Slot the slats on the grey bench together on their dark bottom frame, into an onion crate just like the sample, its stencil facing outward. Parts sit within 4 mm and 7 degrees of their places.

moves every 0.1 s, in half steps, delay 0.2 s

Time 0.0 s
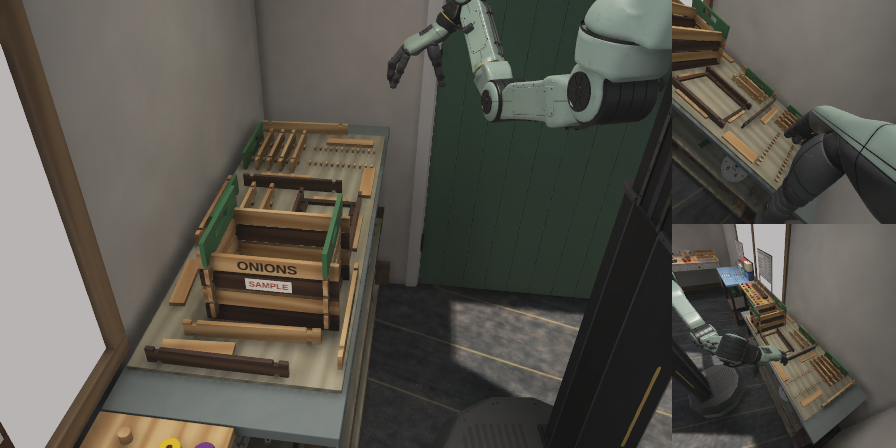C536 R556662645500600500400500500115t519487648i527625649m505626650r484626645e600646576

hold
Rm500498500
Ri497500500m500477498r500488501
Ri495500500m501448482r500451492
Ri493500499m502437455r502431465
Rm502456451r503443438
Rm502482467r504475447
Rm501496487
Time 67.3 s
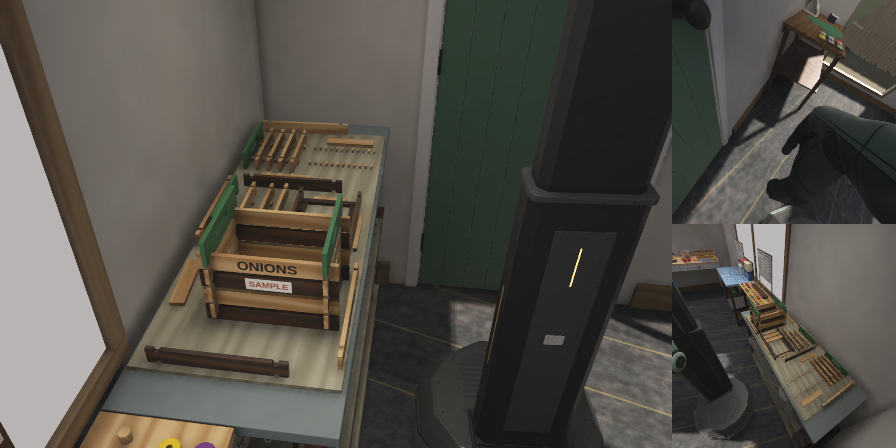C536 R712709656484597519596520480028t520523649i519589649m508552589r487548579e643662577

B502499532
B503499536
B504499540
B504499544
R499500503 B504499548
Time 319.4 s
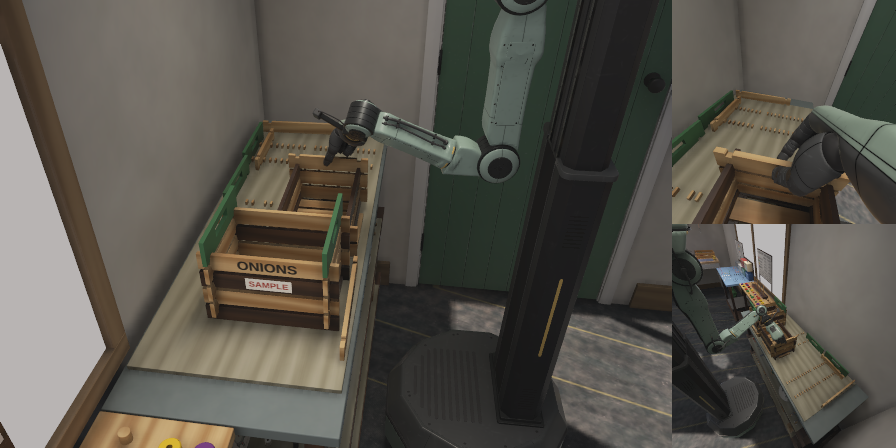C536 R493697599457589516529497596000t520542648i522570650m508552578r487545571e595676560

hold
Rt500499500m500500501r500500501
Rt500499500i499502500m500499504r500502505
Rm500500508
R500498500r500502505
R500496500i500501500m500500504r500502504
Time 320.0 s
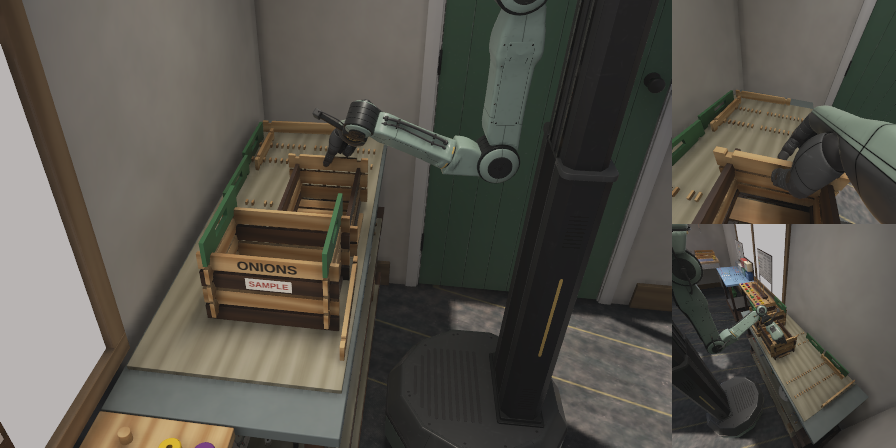C536 R493697599457589516529497596004t520539648i521573650m508551581r487546574e595676560

Rt500499501m500500503
R500498500r500501502
Rm499501502
hold
Rm500501501
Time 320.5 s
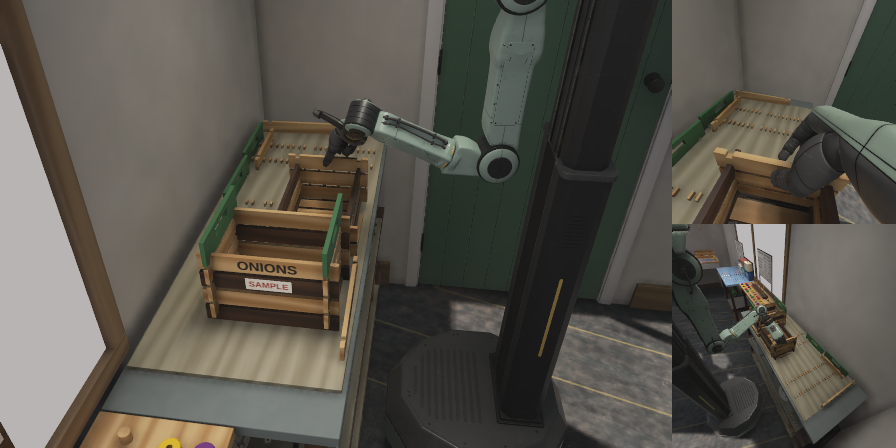C536 R493696599457589516529497596006t519538649i521574650m508552589r487548580e594676561

hold
R500494500
R500486500
R500476500
R500468500
R494468509500496500500
R481474522499488498500
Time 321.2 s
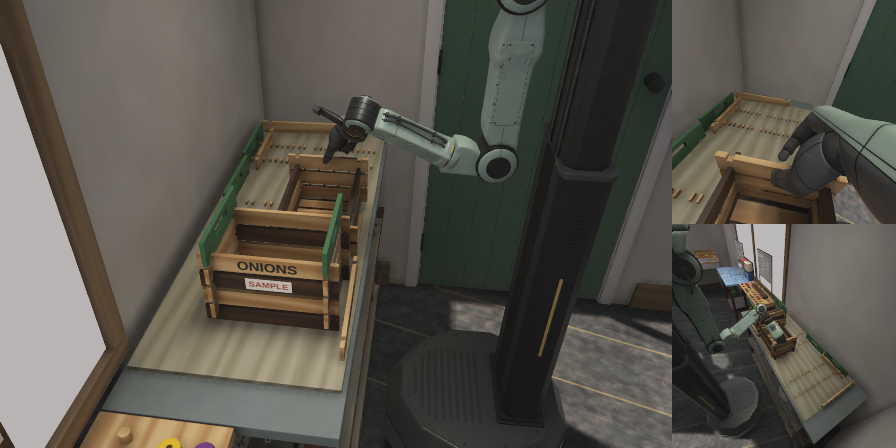C536 R493692599457589516529497596006t519538649i521574650m508552589r487548580e593676560

R467472537499478496500
R457462551499470496500
R447456563499462496500
R439456574501456494500
R437468582505454494500
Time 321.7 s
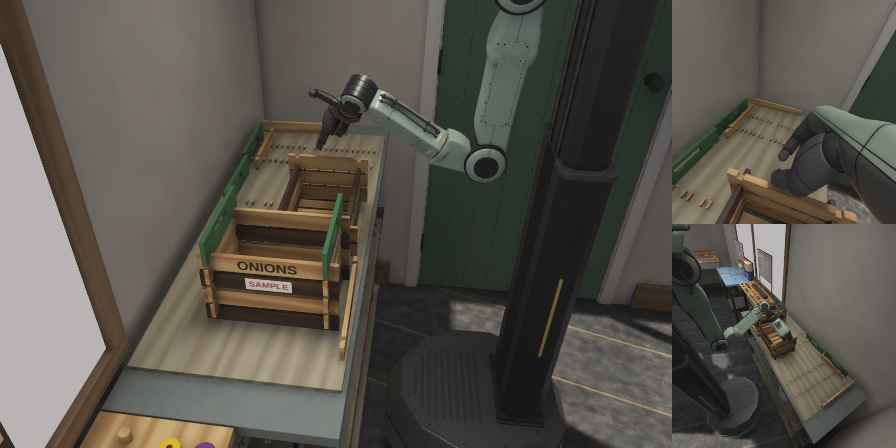C536 R485683608458590507510497599006t519538649i521574650m508552589r487548580e583675562

R438486584509454496500
R440508582513454498500
R442528581518454498500
R445546582522456500500
R448560580523458501500
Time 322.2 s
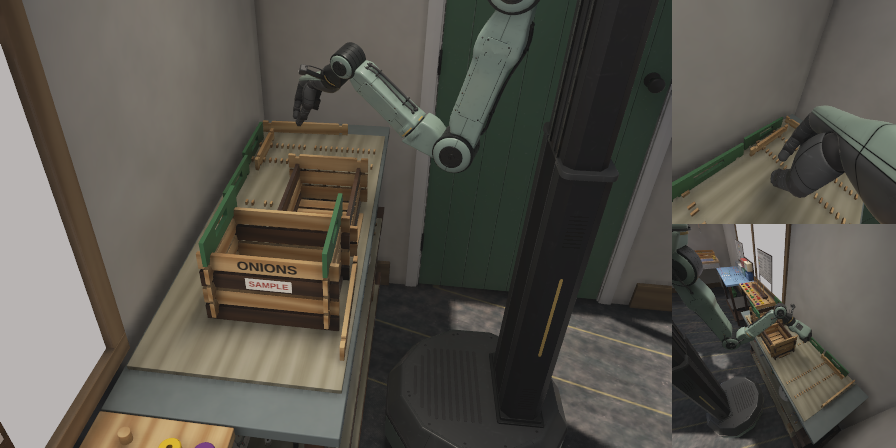C536 R468680630463593495465491593006t519538649i521574650m508552589r487548580e570673572

R450568576524460500500
R452572574527462501500
R457572571527466501500
R462568565526470499500
R463562559525470497500
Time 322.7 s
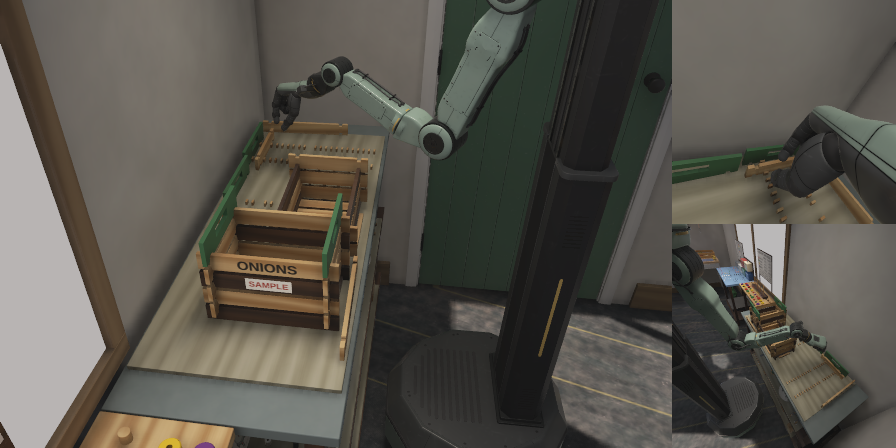C536 R454697651466594502432474569006t519538649i521574650m508552589r487549580e563669583

R465554555522472497500
R467548551521476495500
R467544547519476496500
R470540545519478496500
R476536539517482496500
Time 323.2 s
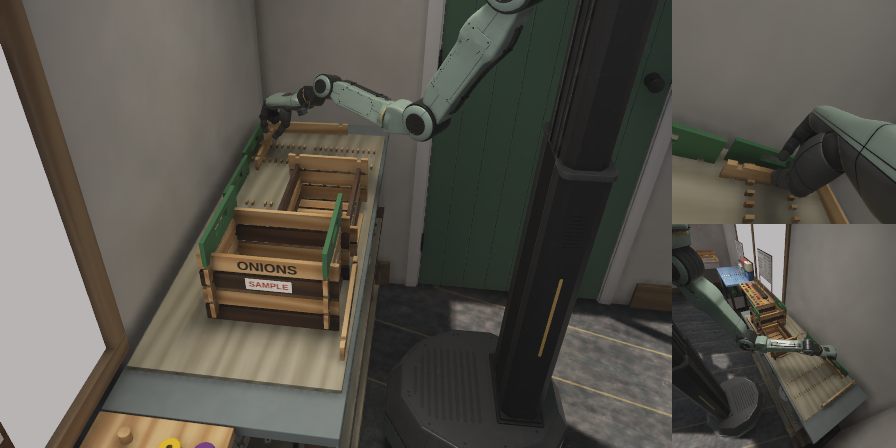C536 R444712668468594513416466542006t519538649i521574650m508552589r487549580e552661596

R480528528512486497500
R488516518509490499500
R496508508
hold
hold
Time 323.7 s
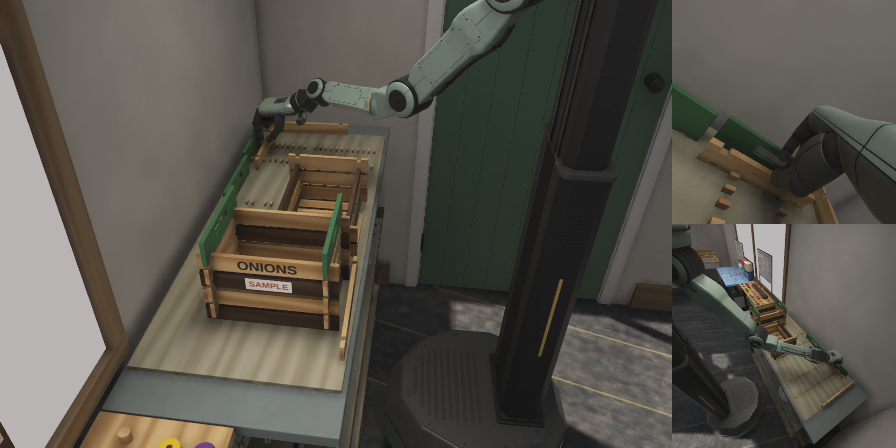C536 R439719677468593519410464525006t519538649i521574650m508552589r487549580e545653605

hold
R499500498
hold
R499500498
R499500498
hold
